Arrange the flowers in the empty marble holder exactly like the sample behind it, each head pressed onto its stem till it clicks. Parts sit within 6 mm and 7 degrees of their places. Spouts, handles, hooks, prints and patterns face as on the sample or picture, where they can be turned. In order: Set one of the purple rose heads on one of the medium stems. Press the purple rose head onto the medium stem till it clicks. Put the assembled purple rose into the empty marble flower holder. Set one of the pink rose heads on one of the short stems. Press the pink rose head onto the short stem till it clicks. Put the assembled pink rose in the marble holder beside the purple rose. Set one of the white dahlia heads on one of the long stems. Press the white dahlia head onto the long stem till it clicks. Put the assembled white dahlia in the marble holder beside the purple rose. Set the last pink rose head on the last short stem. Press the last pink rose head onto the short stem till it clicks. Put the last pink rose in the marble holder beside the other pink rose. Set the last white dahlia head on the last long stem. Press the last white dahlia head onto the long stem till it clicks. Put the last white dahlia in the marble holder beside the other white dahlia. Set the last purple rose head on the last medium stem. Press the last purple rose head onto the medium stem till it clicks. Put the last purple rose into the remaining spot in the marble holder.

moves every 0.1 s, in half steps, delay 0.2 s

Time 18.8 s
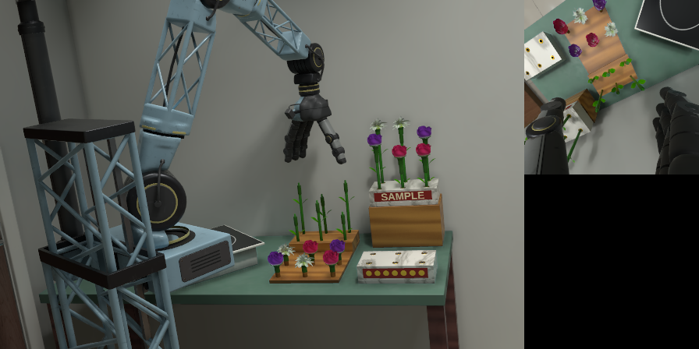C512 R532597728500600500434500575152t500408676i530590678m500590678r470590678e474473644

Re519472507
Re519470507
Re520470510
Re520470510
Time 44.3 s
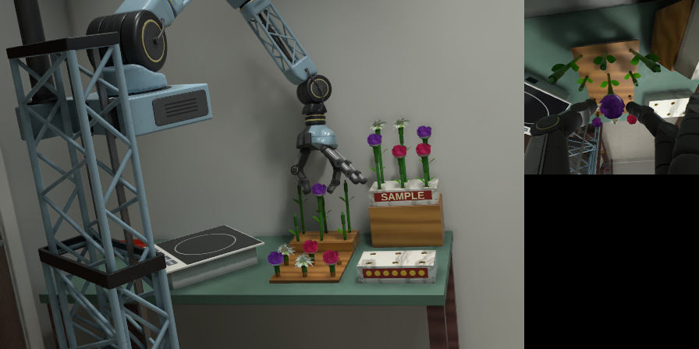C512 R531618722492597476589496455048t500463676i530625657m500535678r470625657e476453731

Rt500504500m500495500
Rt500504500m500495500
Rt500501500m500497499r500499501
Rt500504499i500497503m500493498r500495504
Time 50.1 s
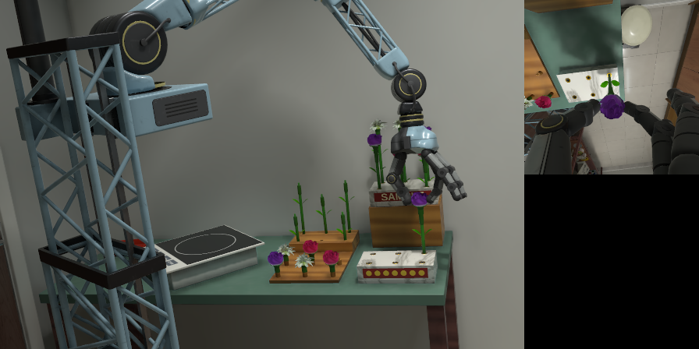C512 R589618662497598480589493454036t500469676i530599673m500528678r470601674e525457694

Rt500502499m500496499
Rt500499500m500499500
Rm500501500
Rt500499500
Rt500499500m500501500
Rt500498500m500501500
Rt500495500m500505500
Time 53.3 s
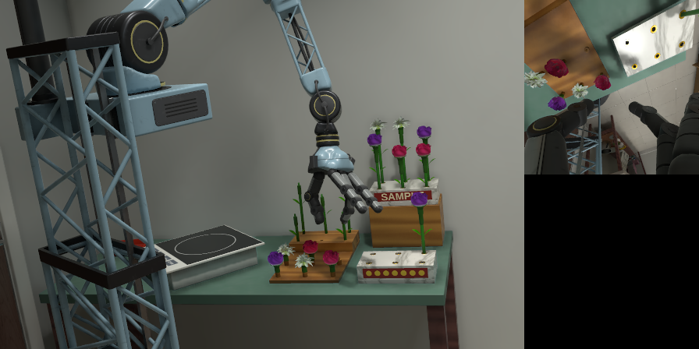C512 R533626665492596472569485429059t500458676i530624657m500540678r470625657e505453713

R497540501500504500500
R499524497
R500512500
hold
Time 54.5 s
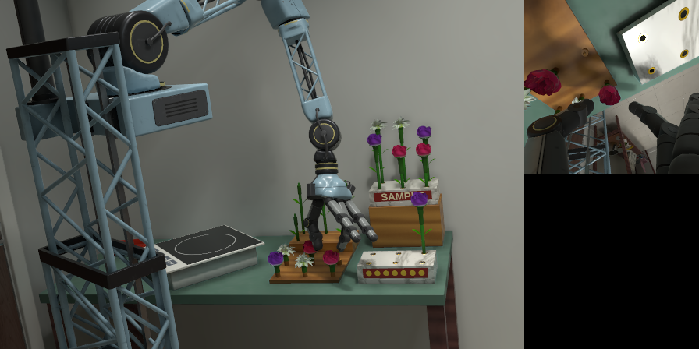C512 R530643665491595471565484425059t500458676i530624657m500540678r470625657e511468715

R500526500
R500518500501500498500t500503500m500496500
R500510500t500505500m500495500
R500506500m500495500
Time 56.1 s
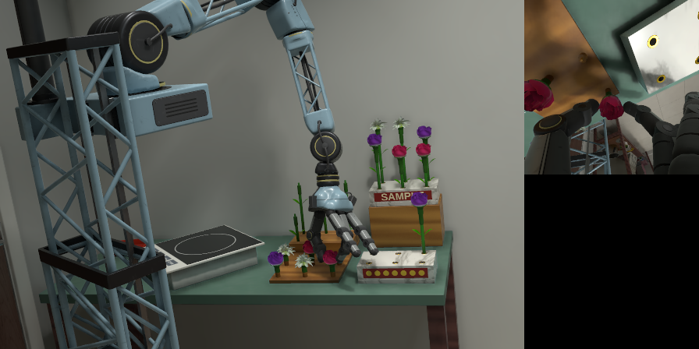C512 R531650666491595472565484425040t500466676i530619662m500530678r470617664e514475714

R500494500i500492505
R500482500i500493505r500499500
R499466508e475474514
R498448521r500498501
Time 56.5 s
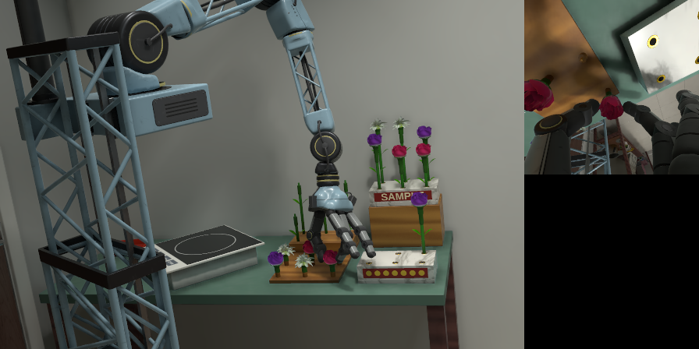C512 R531650666491595472565484425039t500467676i530610668m500529678r470614666e514475714

R498440544i500498501r500495503
R495440569i500499500r500493504
R494448586
R499452596
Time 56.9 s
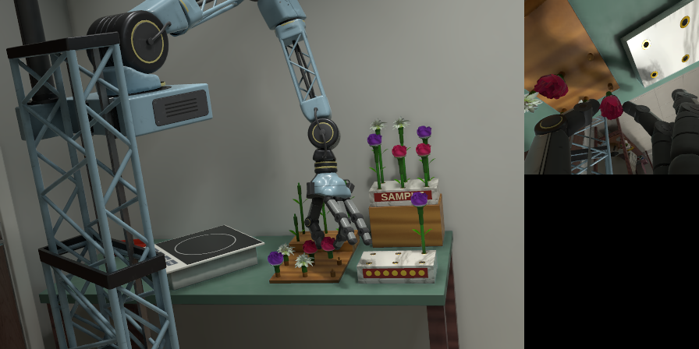C512 R530640670492596472564484425038t500468676i530606671m500529678r470612667e506467718

R508456595
R520456592t500505499m500494498r500499501
R535458587
R545458584
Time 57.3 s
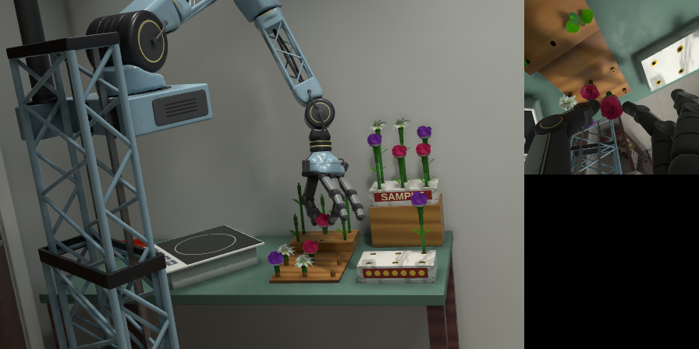C512 R530630689492596472564484425037t500468676i530605671m500528678r470606670e487461729

R551462578
R551472567
R542488553
R529506535
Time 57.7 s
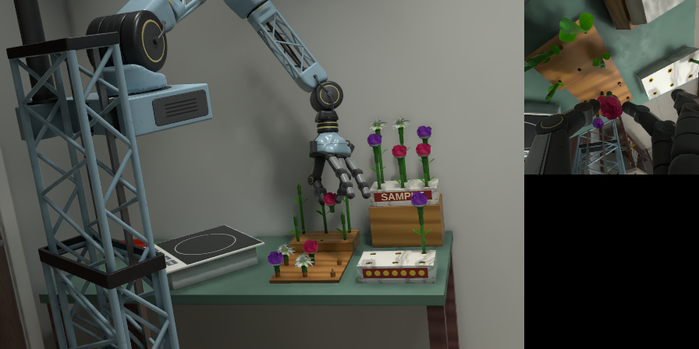C512 R539621707491596472564484425036t500468676i530605671m500528678r470605671e478461733

R516518519
R506518507
R502512501
hold
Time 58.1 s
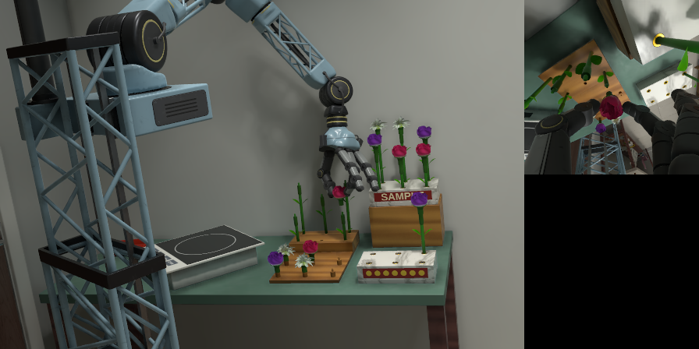C512 R545621716491595472564484425037t500469676i530605671m500529678r470605671e479465735

hold
hold
hold
hold
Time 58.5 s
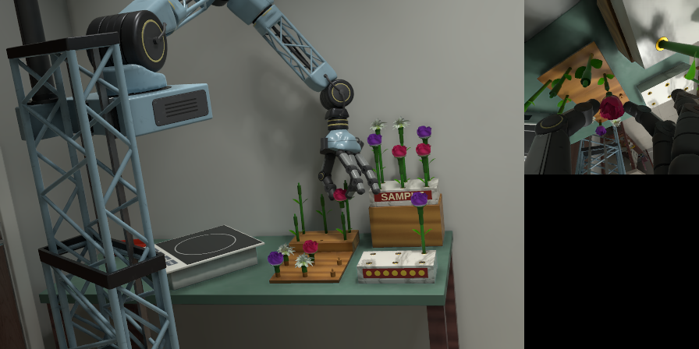C512 R545622716491596472564484425040t500468676i530605671m500531678r470605671e480466735

R502504505
R503508508
R502510505
R500508500
R497508497502500501500
R497508497
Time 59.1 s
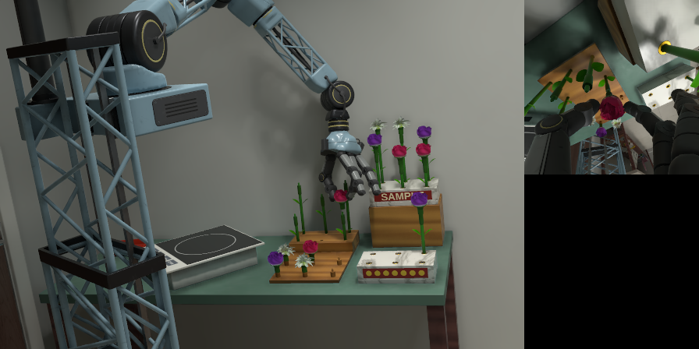C512 R546624717491596472565484425040t500468676i530605671m500531678r470605671e480468735

R497506497
R497506497
R498506499
R500506500
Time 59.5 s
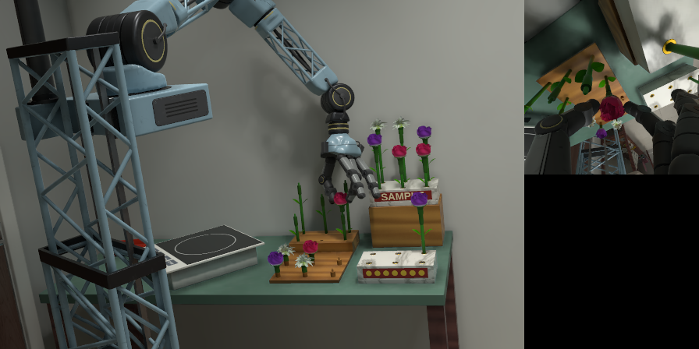C512 R545625716491596472565485425040t500468676i530605671m500531678r470605671e481468735

R502504501
R502502501
hold
hold
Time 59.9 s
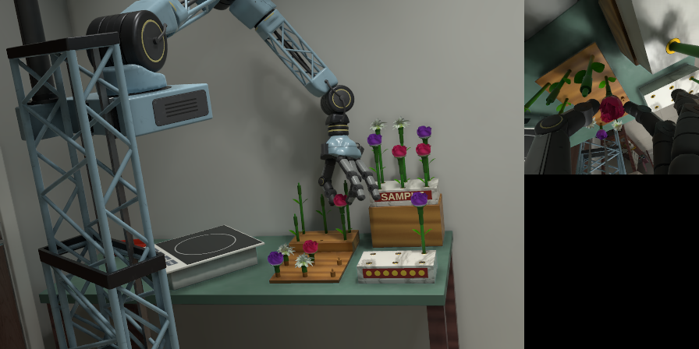C512 R545627716491596473565485425040t500468676i530605671m500531678r470605671e481469735

hold
Rt500502499m500495499
Rt500501500m500499500
Rt500499500m500501500
hold
Rt500499500m500501500
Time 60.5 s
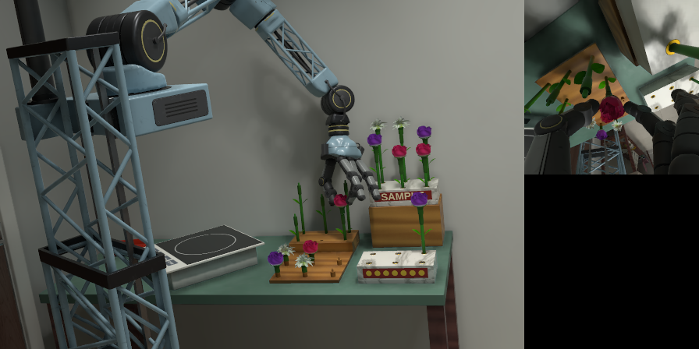C512 R545627716491596473565485425041t500467676i530605671m500531678r470605671e481469735

Rt500498500m500501500
Rt500494500i500501499m500505500r500501499
Rt500495500i500510494m500504500r500510494
Rt500497500i500513491m500502500r500514490
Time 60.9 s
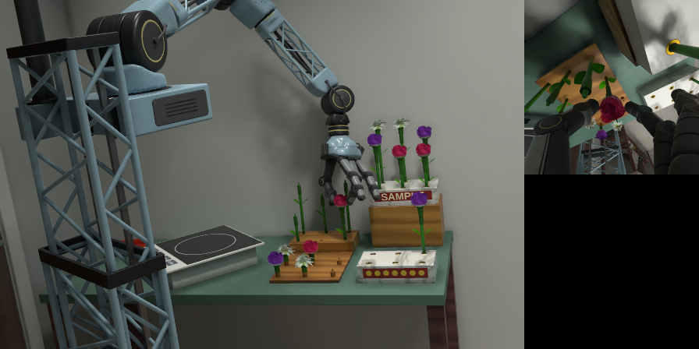C512 R545627716491596473565485425044t500466676i530605671m500533679r470605671e481469735

Ri500513491r500515489
Ri500511492r500510492
Rr500507495
R500496500i500505496
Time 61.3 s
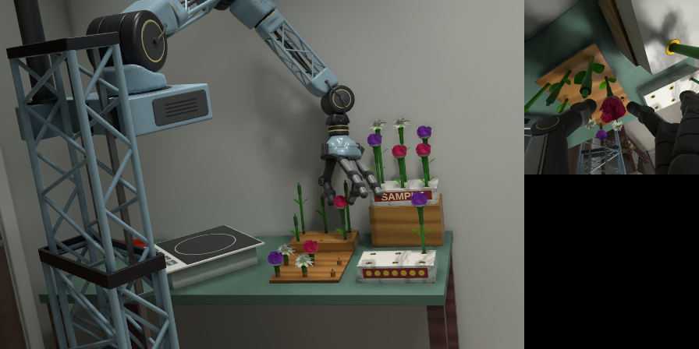C512 R545627716491596473565485425051t500462676i530616664m500537679r470617663e481469735

R500488500r500501499
R501476498t500504500i500501499m500495500r500501499
R501466496t500508500m500492500r500502498e487480499
R503466499t500511500m500489500e485480501
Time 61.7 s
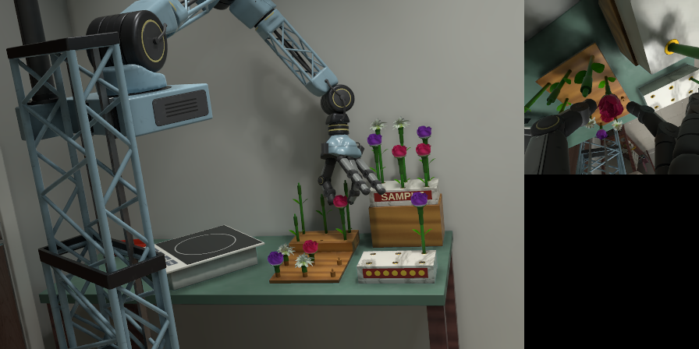C512 R545626716491596473565485425051t500462676i530624657m500536679r470623659e481468735

R501476498t500512500m500488500e489486500
R501488498t500512500m500488500e496492499
Rt500512500m500488500e500500500
R502498501t500506499m500493499
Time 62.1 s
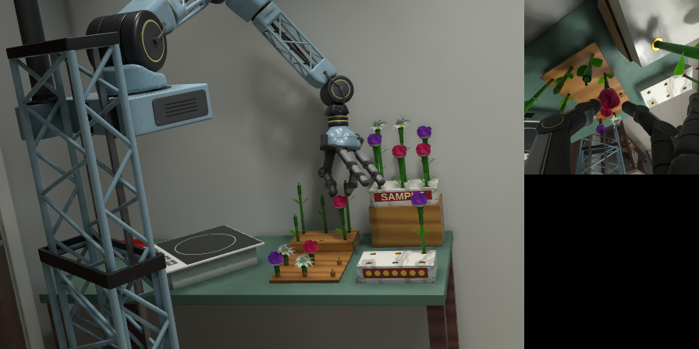C512 R546620716491596473565485425032t500471676i530624657m500526679r470622659e479464734

Rt500506499m500494499
Rt500503499m500495498
Rt500507498i500496503m500488496r500499500
Rt500502500i500500499m500499500r500503498
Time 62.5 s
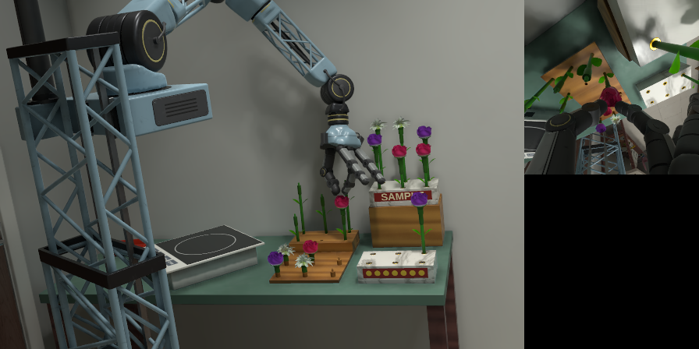C512 R546619716491596473565485425011t500481676i530624657m500516678r470622659e479464734

Rt500503499i500499500m500496499r500503498
Rt500507497i500496504m500491496r500501499
R500500496t500500501i500502499m500504501r500503497
R502500488m500506502
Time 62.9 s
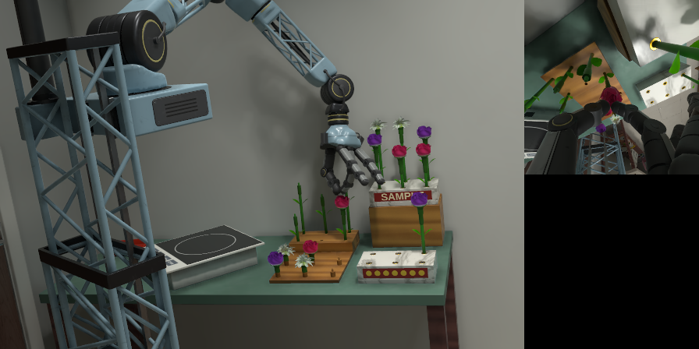C512 R546619716491596473565485425002t500485675i530623658m500510677r470621660e479464734

R503502486
R503506493i500502498
R501510498t500498501
R498512499
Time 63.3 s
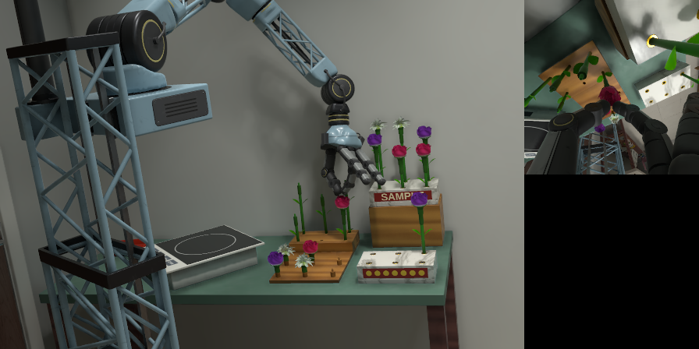C512 R546619714491596473564485425003t500486675i530623659m500512677r470624657e479464734

R498514499i500503497
R499518497t500496502
R501520498
R501524496t500494503
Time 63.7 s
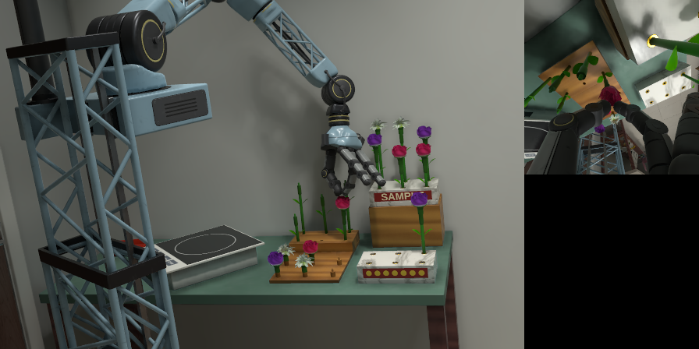C512 R546620714491596473565485425003t500487674i530622659m500513678r470624657e480464734

R501526496t500493504
R501530496t500491505
R502532494t500490506
R502534494t500488506
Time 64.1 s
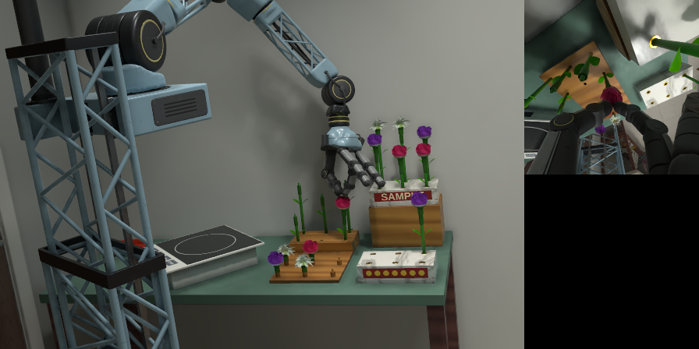C512 R546620715491596474565486425001t500489673i530622659m500513678r470624657e481464734

R503534493t500486507
Rt500484508
Rt500482509
Rt500481509
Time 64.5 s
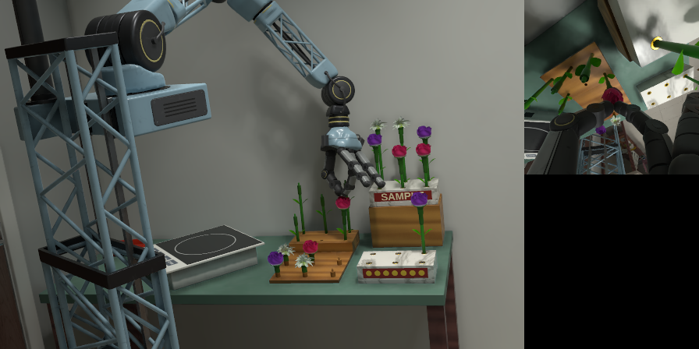C512 R546620715491596474565486425000t500491672i530622659m500513678r470624657e481464733

Rt500479510
R499534491t500478510
Rt500477510
Rt500475510
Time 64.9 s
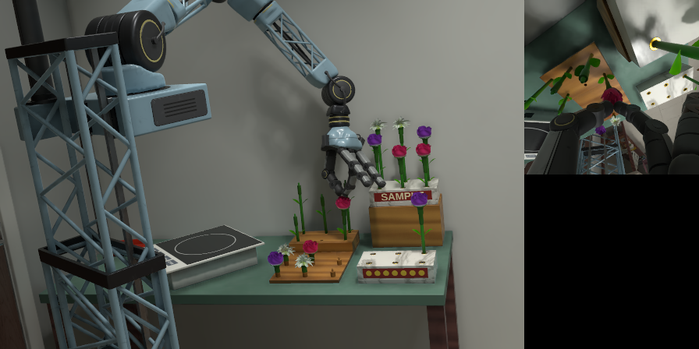C512 R546620715491596474565486425000t500491672i530622659m500513678r470624657e481464733

Rt500474510
Rt500473510
R497532492
R497526492t500473509
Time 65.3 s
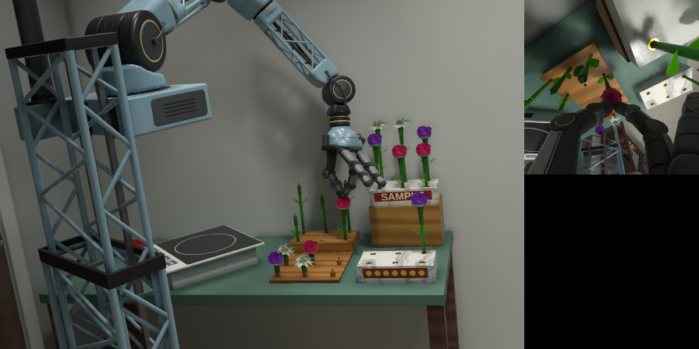C512 R547620715491596474565486425000t500490673i530622659m500513678r470624657e481464733

R496520494t500469508m500503500
R493512495t500465507m500507501
R495508496t500463504m500510500
R498504495t500466501m500511500
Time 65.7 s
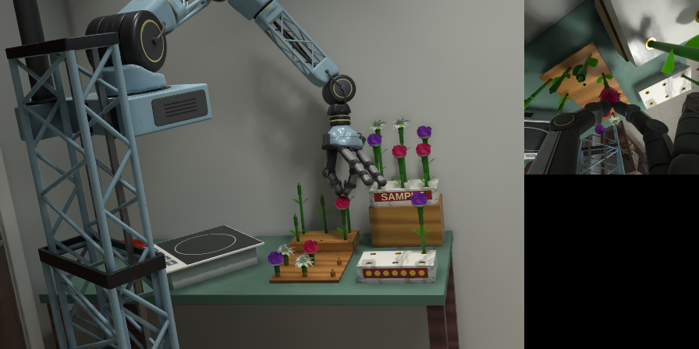C512 R547619714491596474564486425006t500485676i530622659m500514678r470624657e481463733

R497502497501498498500t500478498m500512500
R496494500508498495500t500503496m500512500
R494496500517498494500m500512500
R498500499520498493500t500509498m500511500
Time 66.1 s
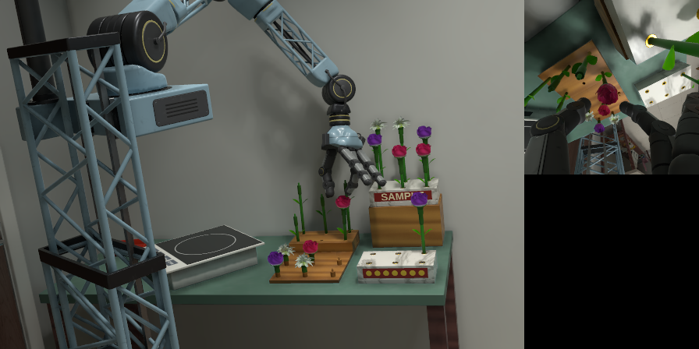C512 R546619714491596474565486425054t500448680i530622659m500525678r470624657e480462733

R498502499522498493500m500508500
R498500499522498494500
R499498497517500494500t500501499
hold
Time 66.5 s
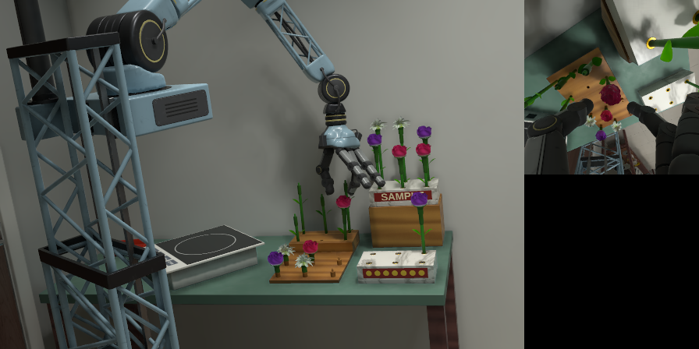C512 R546619714496599487566492425059t500456677i530622659m500538678r470624657e487453726

hold
hold
hold
R502500501500504500500
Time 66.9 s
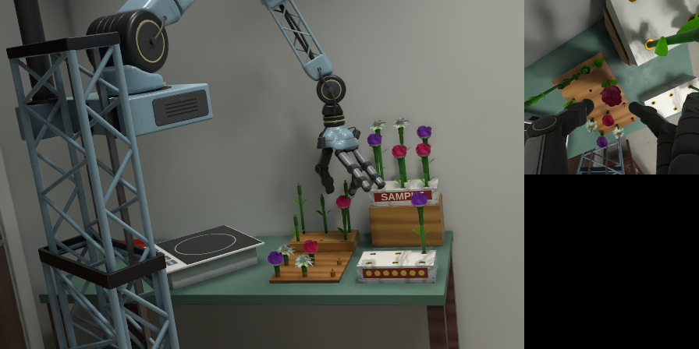C512 R545619714499600494565496424059t500457676i530622659m500540678r470624657e492448720

R503500503500510500500
R506502507500520500500
R508502507500526500500
R507502505500524500500
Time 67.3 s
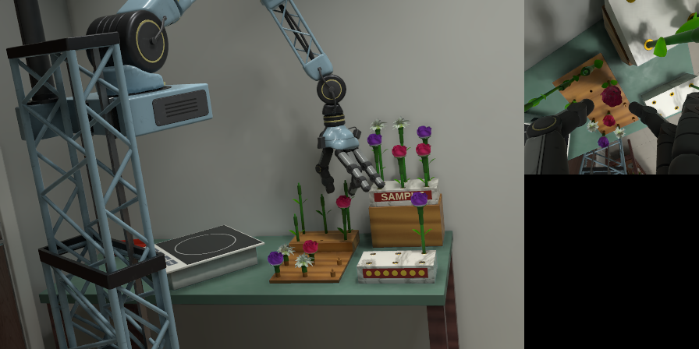C512 R546619714499600494563496422059t500457676i530622659m500540678r470624657e492448720

R505500504500516500500
R504500501500508500500
hold
hold
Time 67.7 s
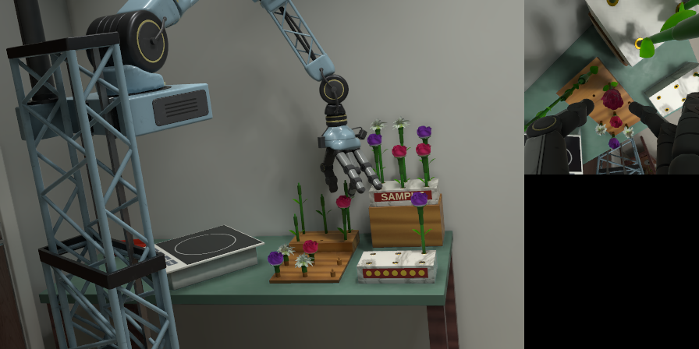C512 R547619716498600494550496413059t500457676i530622659m500540678r470624657e491450722

hold
hold
R498500499500492500500
R499500497500484500500
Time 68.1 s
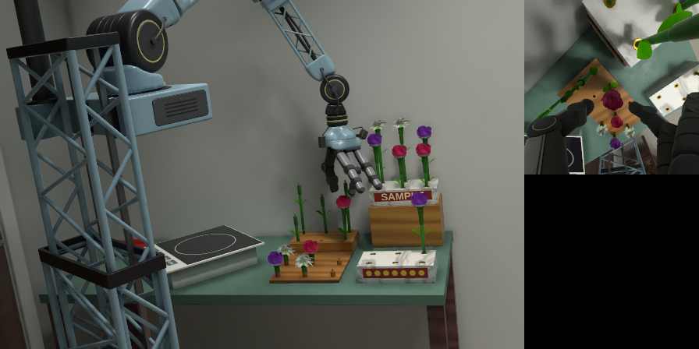C512 R547619716498600494549496413059t500457676i530622659m500540678r470624657e491451722

R499500497500482500500
R499500497500482500500
R499500497500480500500
R499500497500480500500
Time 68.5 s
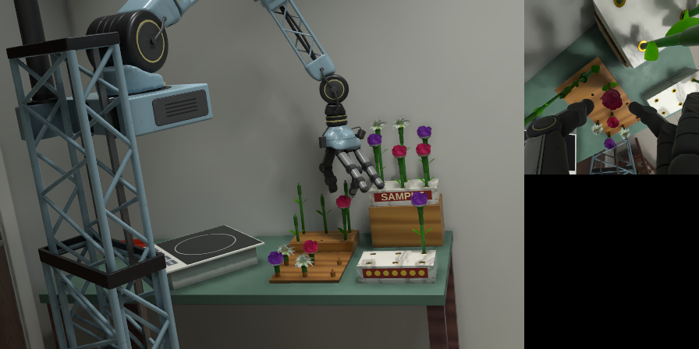C512 R547619715498600494558496418059t500457676i530622659m500540678r470624657e491450721

R499500497500480500500
R499500497500482500500
hold
R501500498500496500500
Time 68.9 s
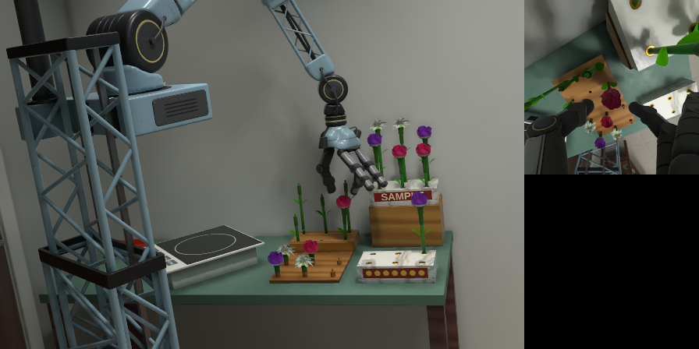C512 R547619715499600494569496428059t500457676i530622659m500540678r470624657e493449720

R500500500
hold
hold
hold
R498508499
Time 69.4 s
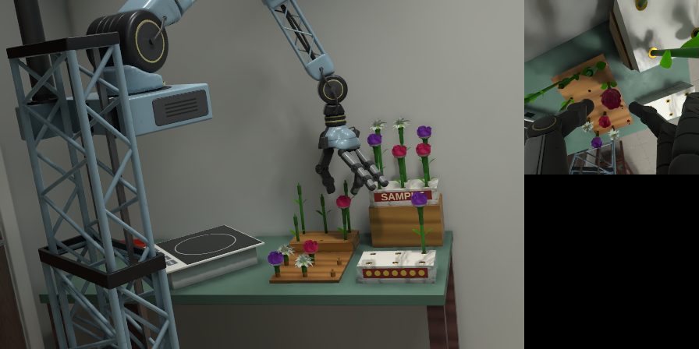C512 R547619715499600494571496430059t500457676i530622659m500540678r470624657e493448719

R498518499
R498526499
R500530500
R499528502
R499522502t500502500i500502498m500498500
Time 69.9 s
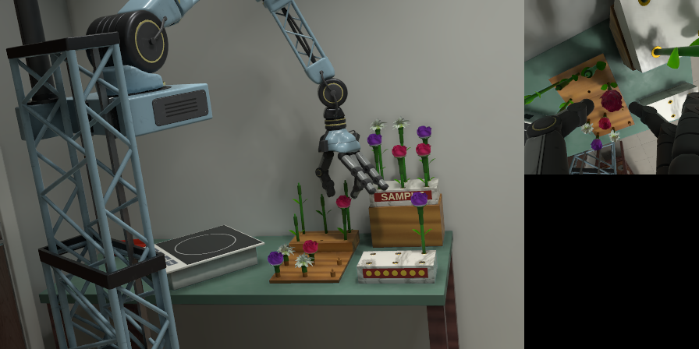C512 R547622715499600494571496430059t500457676i530622659m500540678r470624657e495450719

R500514500t500505500m500495500
R501508498
Rt500505500i500503497m500495500
R500500500t500505500m500495500
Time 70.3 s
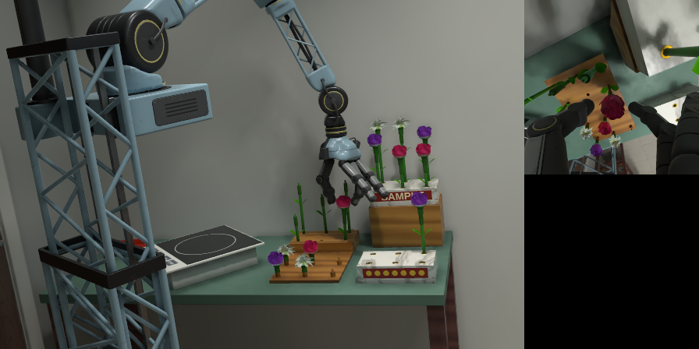C512 R546627715499600494571496430057t500459676i530622660m500539678r470624657e497454720

Rt500505500m500495500
Rt500505500m500495500
Rt500505500m500495500
Rt500505500m500495500
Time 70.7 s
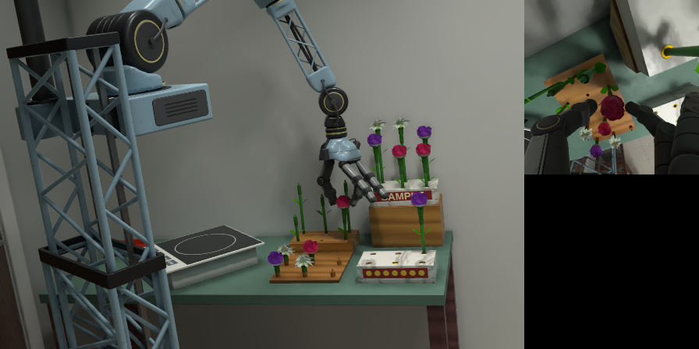C512 R546627715499600494571496430045t500464676i530621660m500533678r470624657e497454720

Rt500501500m500498500
Rt500503499i500502498m500494498r500497503
Rt500504499i500497502m500492498r500493506
Rt500506499i500495504m500491498
Ri500495504r500492506
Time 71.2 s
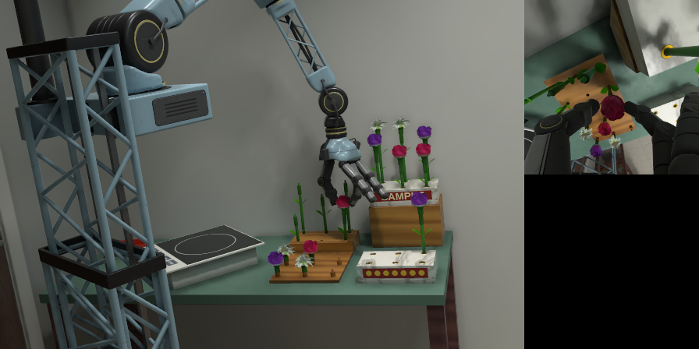C512 R547627715499600494571496430040t500467676i530621661m500530678r470624657e497454720

Ri500497502r500492506
Rr500492506
R493498502498500495500i500499500r500492505
R488494504497500490500r500493505
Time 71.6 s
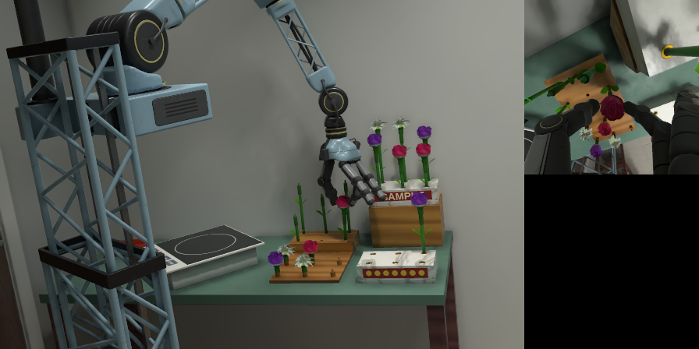C512 R546627715499600494571496430038t500467676i530612668m500529678r470615665e497454720

R489484506
R495470502r500494503
R504442495498500499500r500498501e463462503
R506418490498498499500e457444494
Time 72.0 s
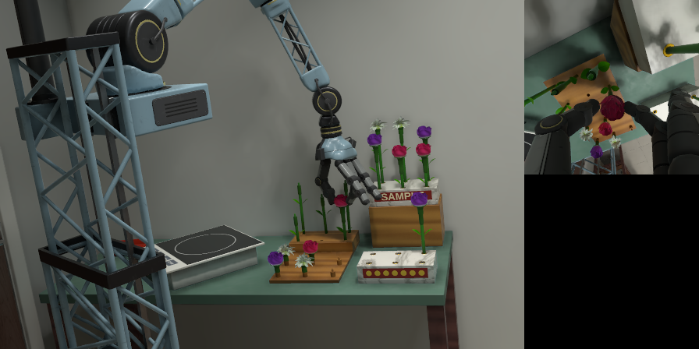C512 R545626716504600493571492430038t500468676i530605672m500529678r470607670e493453721

R515410474500496500500i500506496r500498501e473434476
R528420449500494500500
R548442422499494502500
R555464410500492500500
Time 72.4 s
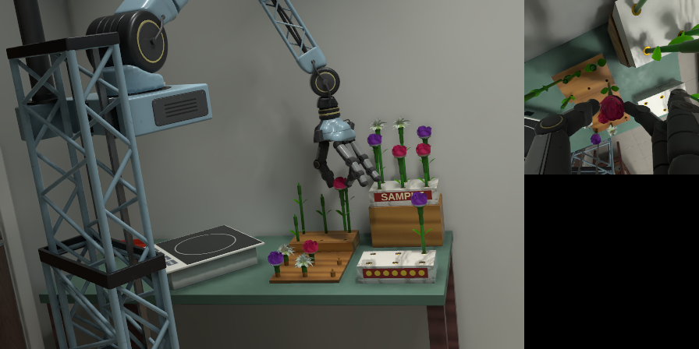C512 R546611713504600493572492431038t500468676i530605672m500529678r470604672e487442719

R557484402498492499500r500498501
R558496400498492499500
R558502400499492502500
R558504400500492500500
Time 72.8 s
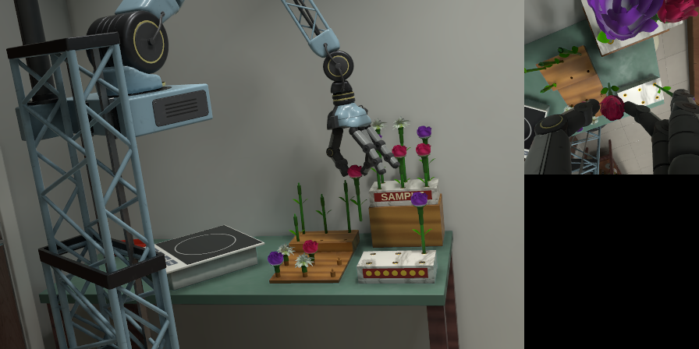C512 R556602696505600493575491435038t500468676i530608670m500529678r470601673e496434707

R558504400500492500500
R557504402500492500500
R557506402500492500500
R557512402498492499500
